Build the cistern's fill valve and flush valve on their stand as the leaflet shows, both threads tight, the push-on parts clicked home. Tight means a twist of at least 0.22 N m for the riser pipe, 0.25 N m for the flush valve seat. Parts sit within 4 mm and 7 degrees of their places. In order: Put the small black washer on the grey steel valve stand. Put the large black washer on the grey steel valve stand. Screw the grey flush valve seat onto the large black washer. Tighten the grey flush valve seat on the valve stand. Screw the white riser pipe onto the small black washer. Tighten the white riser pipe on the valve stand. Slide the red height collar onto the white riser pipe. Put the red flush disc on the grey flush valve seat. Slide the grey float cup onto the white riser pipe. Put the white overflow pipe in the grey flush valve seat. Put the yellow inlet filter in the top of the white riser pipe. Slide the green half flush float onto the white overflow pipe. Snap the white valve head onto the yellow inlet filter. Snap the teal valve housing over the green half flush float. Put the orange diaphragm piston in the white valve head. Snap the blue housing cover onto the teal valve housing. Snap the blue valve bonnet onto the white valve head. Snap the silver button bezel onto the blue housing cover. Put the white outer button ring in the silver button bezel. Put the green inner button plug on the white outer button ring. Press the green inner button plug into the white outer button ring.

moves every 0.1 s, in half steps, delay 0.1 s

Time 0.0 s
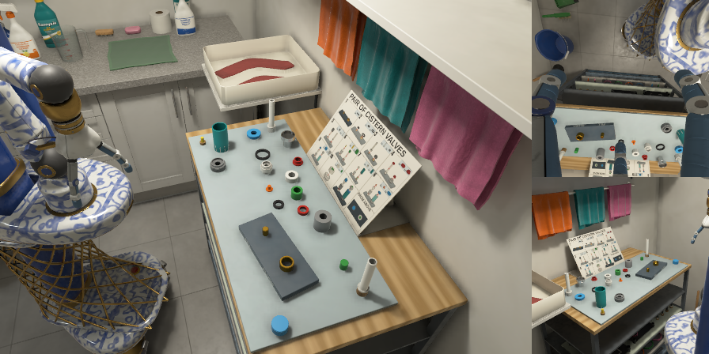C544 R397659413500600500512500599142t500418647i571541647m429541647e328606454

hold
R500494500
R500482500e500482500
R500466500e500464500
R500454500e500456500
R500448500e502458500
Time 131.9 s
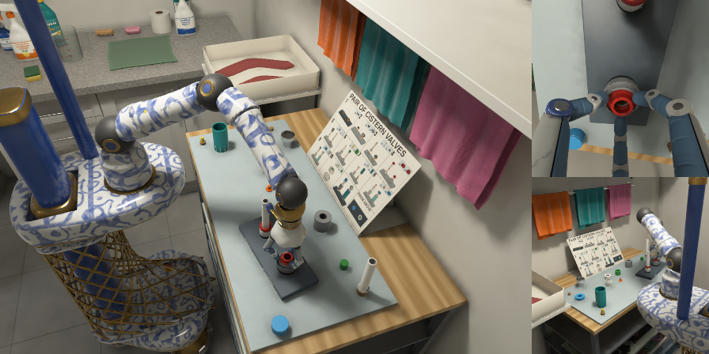C544 R515723400500600500600500503037t500473647i523513646m477513646e469630460

hold
R500482500t500497500i502501500m497501500
R501466502i503501500
R507460512t500492500i507504500m493504500e495488515
R514460527t500488500i511506500m489507500
R525452548500498500500t500489500i510506500m490506500
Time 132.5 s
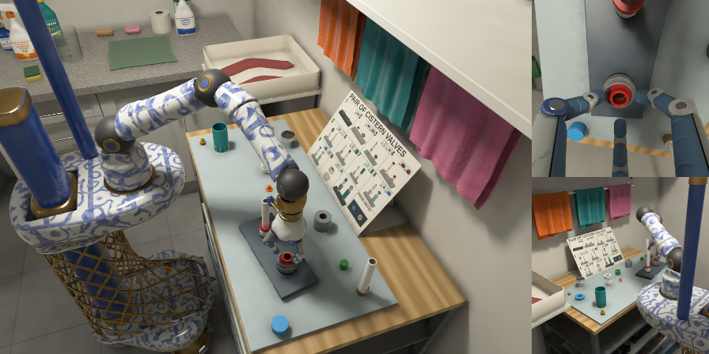C544 R517715403500600500600500503052t500465647i529517646m471517646e467627463

R530444568
R530444580500498500500
R529452587500498500500
R525464593
R520474597500496500500e484490555
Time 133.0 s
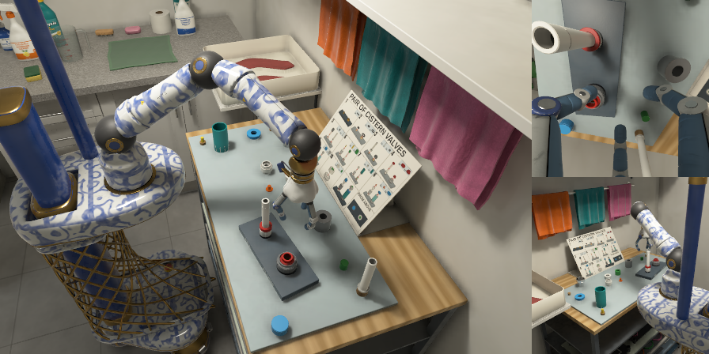C544 R525701425501600500600499505067t500459647i536521646m464521646e463621475

R514488599e483494558
R507500602e481494556
R500514603501498502500e481496556
R494526598501496502500e480498555
R491536595502496499500e479500553
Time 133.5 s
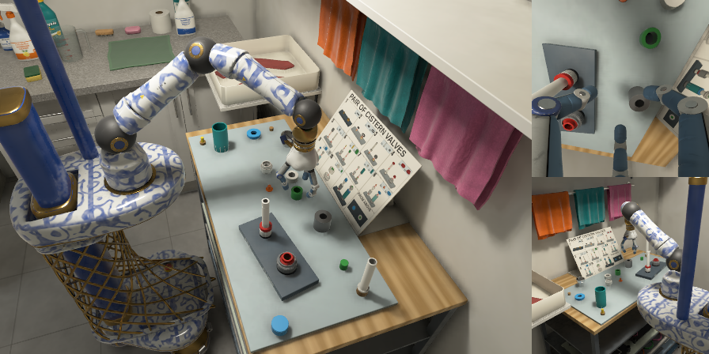C544 R526703453500600499600500508067t500459647i536521646m464521646e457619492

R489540594
R487540590500498500500
R489536583
R493524567
R499512548
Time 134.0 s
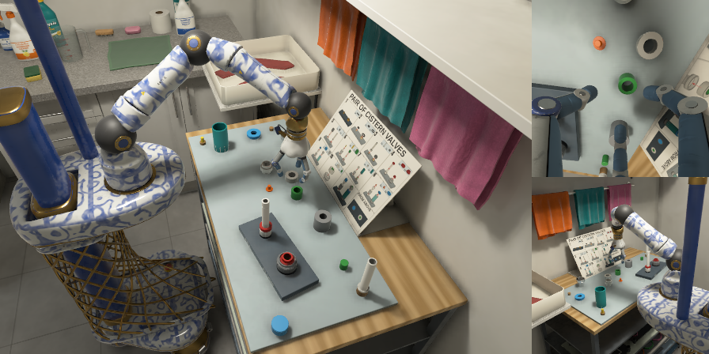C544 R523713477500600499600500509067t500459647i536521646m464521646e452621504

R501506530
R500502517
R501500508
R501498502
Re500504504
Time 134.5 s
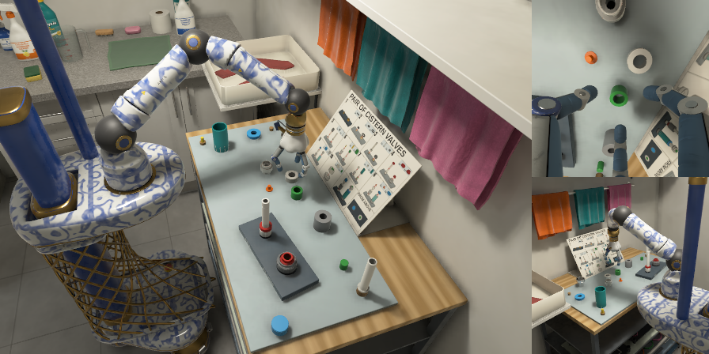C544 R523713482500600500600500509067t500459647i536521646m464521646e451621505

hold
hold
hold
B500495500
B500486500
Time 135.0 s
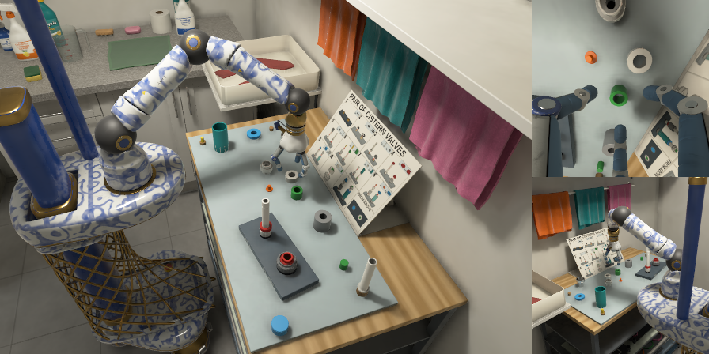C544 R523713481500600500600500509067t500459647i536521646m464521646e451622505

B499476500
B499468500
B499460501
B499454501
B499449500
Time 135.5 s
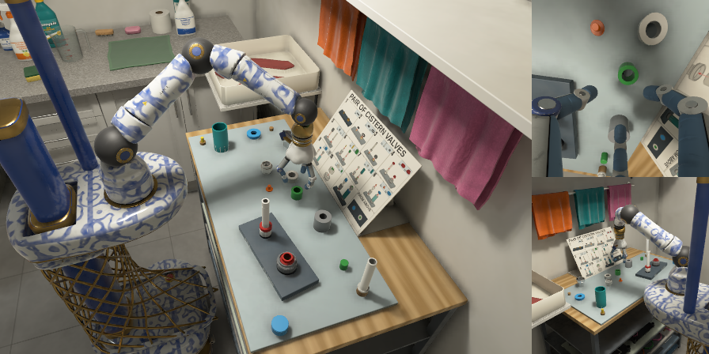C544 R529713463500600500600500510067t500459647i536521646m464521646e457622487

B499446500
B498444501
B498444501
B499446500
B499450500
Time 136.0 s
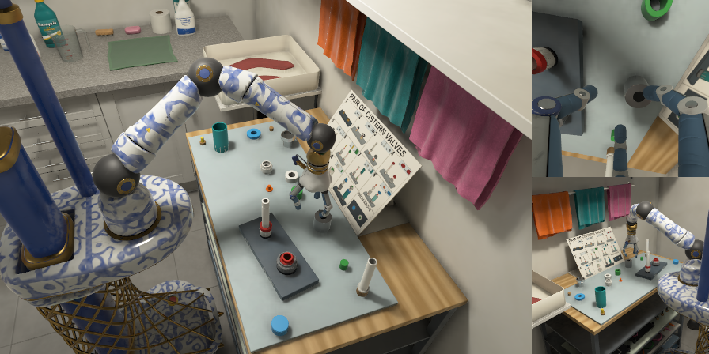C544 R537713434500600500600500510067t500459647i536521646m464521646e465622458

B499456500
B499462500
B499470500
B500479500
B500488500
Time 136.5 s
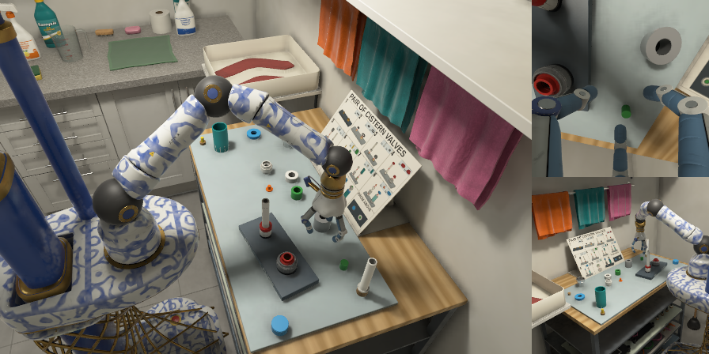C544 R543713415500600500600500510067t500459647i536521646m464521646e471622440

hold
hold
hold
hold
hold
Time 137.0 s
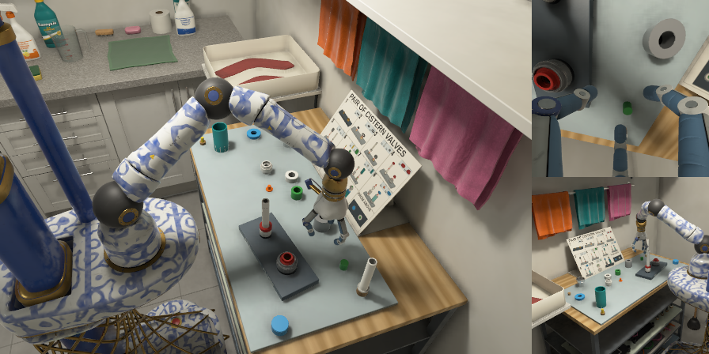C544 R543713415500600500600500510067t500459647i536521646m464521646e471622439

R501504519
R502508540
R506510562500498500500
R507512576
R506514579
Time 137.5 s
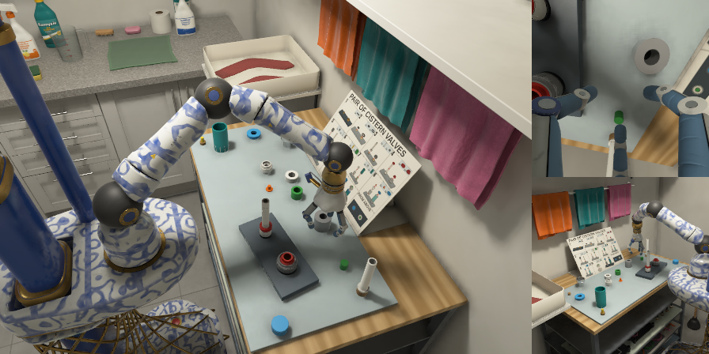C544 R544716427500600500599500510067t500459647i536521646m464521646e470624444

R505514571502498499500
R504514552e495520521
R502514533
R501510521
R502508510
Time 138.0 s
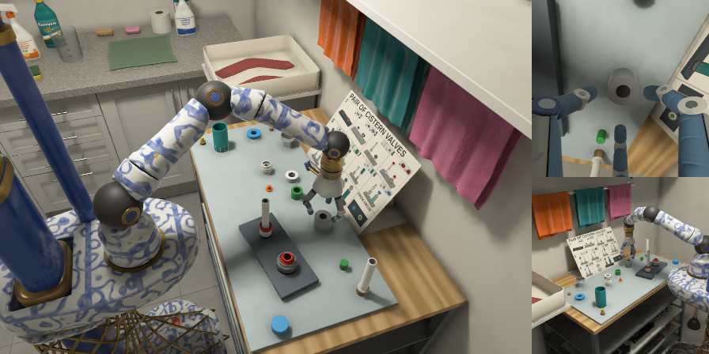C544 R545719440500600500599500511067t500459647i536521646m464521646e469629448

R501504504
hold
hold
hold
R500516500
R500534500
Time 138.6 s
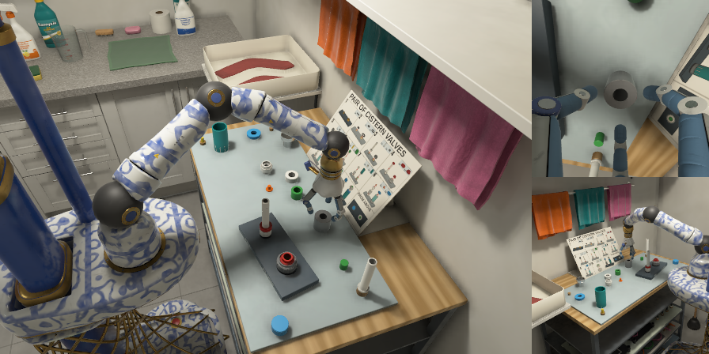C544 R545721441500600500599500511067t500459647i536521646m464521646e470630449

R500538500
R498534501
R497524499
R500514500
R500508500
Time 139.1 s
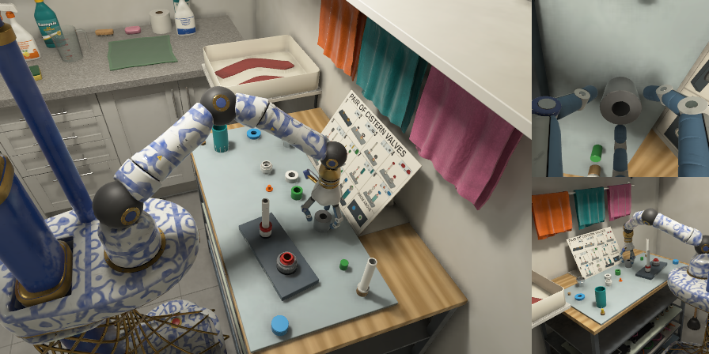C544 R545729441500600500599500511067t500459647i536521646m464521646e472634449

hold
hold
Rt500503500i498499500m502499500
Rt500505500i496498500m504498500
Rt500505500
Rt500505500i496498500m504498500
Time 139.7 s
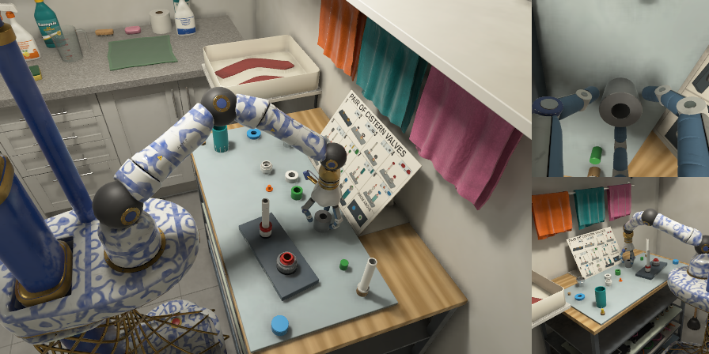C544 R545730441500600500599500511060t500463647i533519646m467519646e472634449

Rt500505500i496498500m504498500
Rt500506500i496498500m504498500
Rt500506500i496498500m504498500
Rt500506500i497498500m504497500
Rt500501499i500499500m500499500
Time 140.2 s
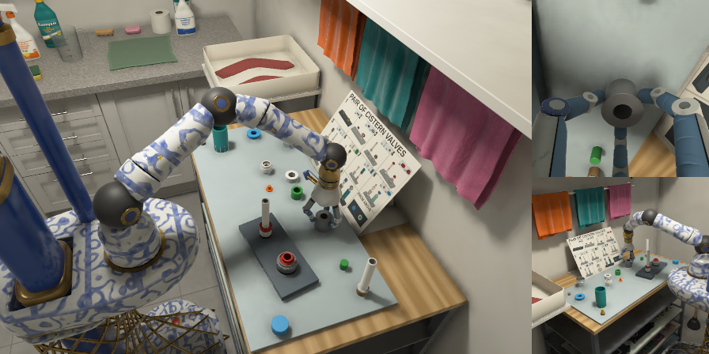C544 R545730441500600500599500511049t500470647i529517646m471517647e472634449

Rt500505498i494496498m506496498
Rt500510496i487492495m513492495
Rt500514495i483490493m517490493
Ri484490494m516491494
hold
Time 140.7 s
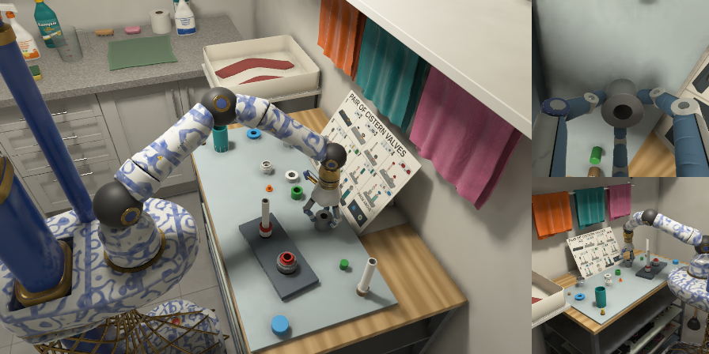C544 R545730441500600500599500511046t500471646i528516646m473515646e472634449

hold
R499484498
R495466498m516492494
R485446493
R474430488e467454502
R466418483
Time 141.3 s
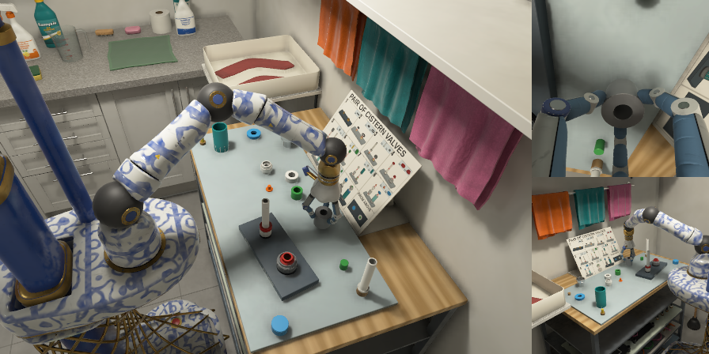C544 R543721440500600501599500511046t500471646i528516646m473516646e467626449

R459414481
R456414478
R453416477
R450418476e445446484
R446420475
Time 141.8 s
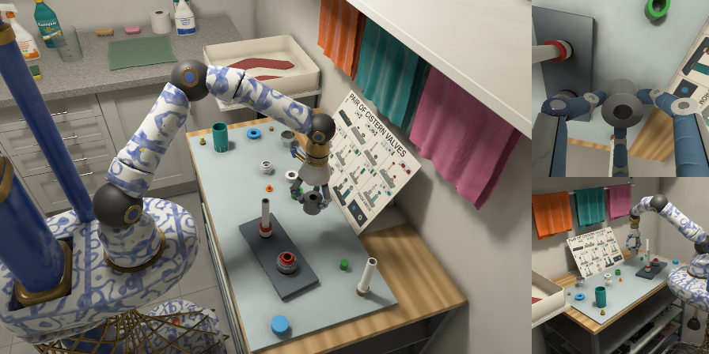C544 R531698434501600501599499511046t500471646i528516646m473516646e453609445

R441424473
R435432469
R432450466
R432470466e436460466
R445490474
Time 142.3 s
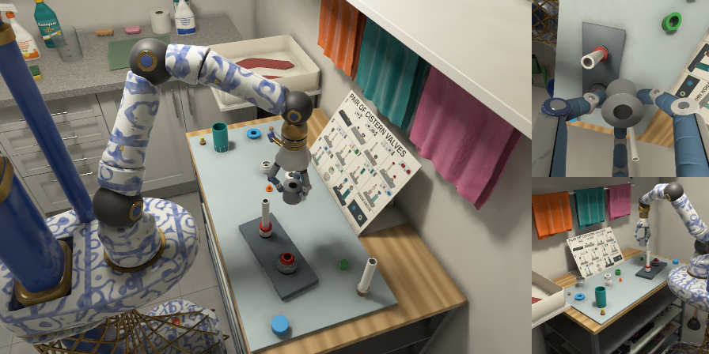C544 R514681426501600501599499511046t500471646i528516646m473516646e434595435

R461502482
R477508489
R485506493
R492502496498500501500
hold
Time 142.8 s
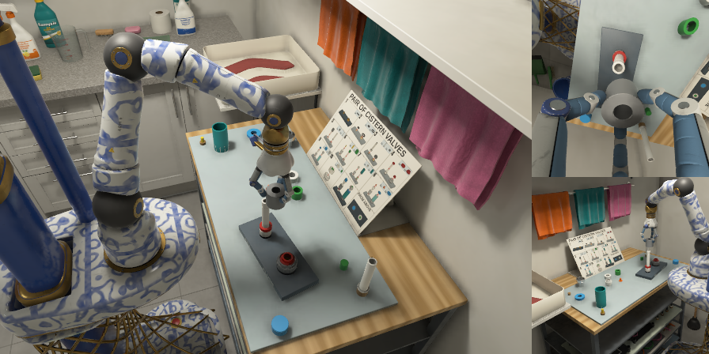C544 R506682422500600500599500511046t500471646i528516646m473516646e429592432

Rm516493494
hold
R499500503
R492502512
R482506520
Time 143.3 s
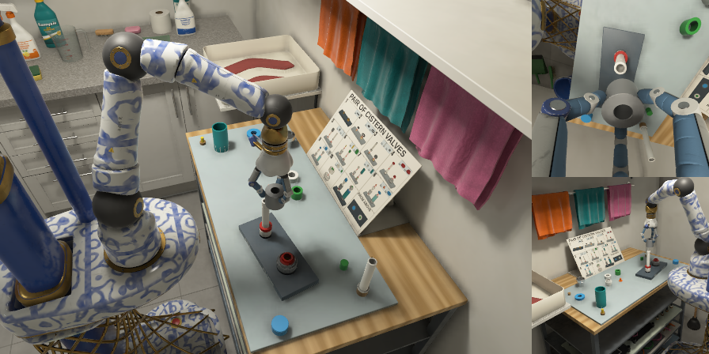C544 R505682423500600500599500511046t500471646i528516646m473516646e429592432

R476508526
R476510528502500499500
R482510520
R489512511
R498514505
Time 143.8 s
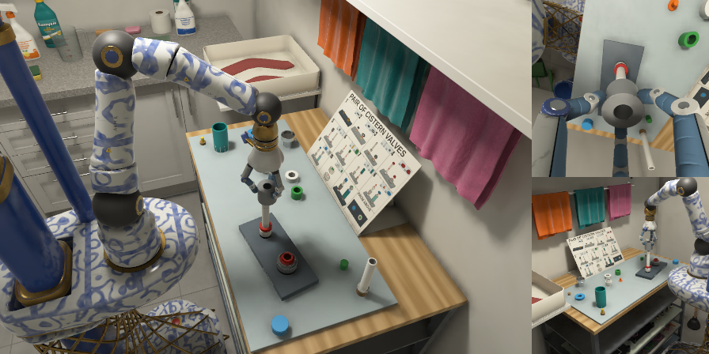C544 R500685428500600501599500511046t500471646i528516646m473516646e424591432

R499514503
R499514498
R499512498
hold
hold
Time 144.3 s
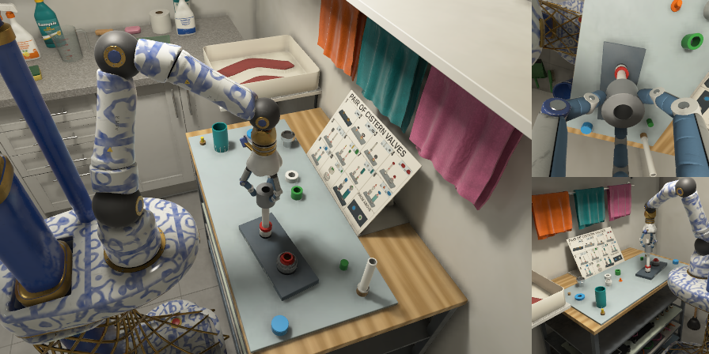C544 R499688429500600501599500511046t500471646i528516646m473516646e425592433

R500500500i483491494
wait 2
R500508500
R500518500
R500528500
R499540498e516512520
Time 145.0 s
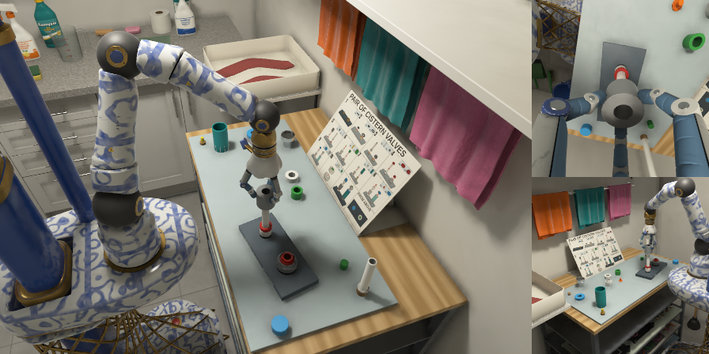C544 R500691429500600501599500511046t500472646i528517646m473516646e427593434

R500552500e522518526
R502558499e526520524
R502558499
R500556500
R500546500
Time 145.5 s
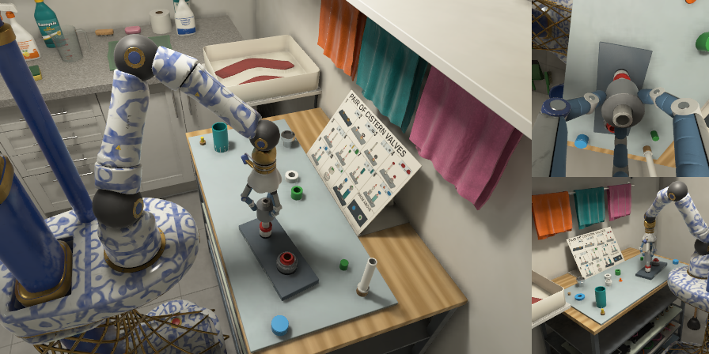C544 R500706429500600501599500511046t500471646i528516646m473516646e434598441

R500536500
R500524500
R500514500t500509497i487493495m512494496
Rt500503499i495498499m504498499
Rt500499500i501500500m499500500
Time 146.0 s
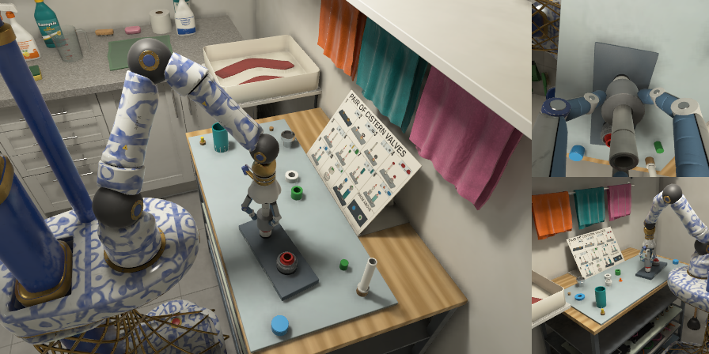C544 R500714429500600501599500511046t500471646i528517646m473516646e438600442

Rt500499500i501500500m499501500
R500500500t500498500i501501500m499501500
Rt500498500i502501500m499501500
Rt500493500i505503500m496503500
Rm495503500
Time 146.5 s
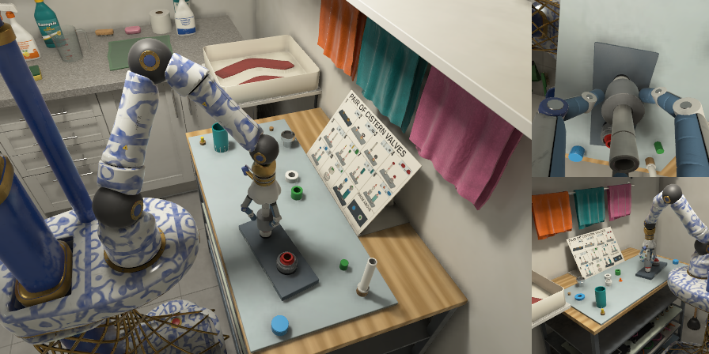C544 R500714429500600501599500511054t500467646i531519646m470518646e438600442

Rt500495500i502501500m497501500
hold
Rt500499500
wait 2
R500476500t500497500i502501500m498501500
R500450500
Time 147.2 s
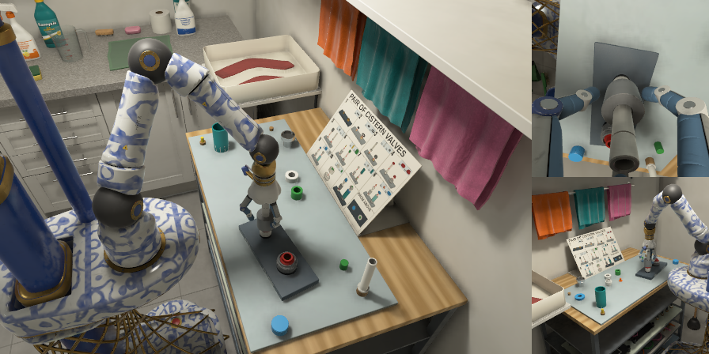C544 R500712429500600501599499511062t500461646i534520646m467519646e436599441

R499430498e465478481
R500420500e462476478
R501428502e467480476
R503444497t500502500i498498500m502499500e480486480
R520458486t500508500i493496500m507496500
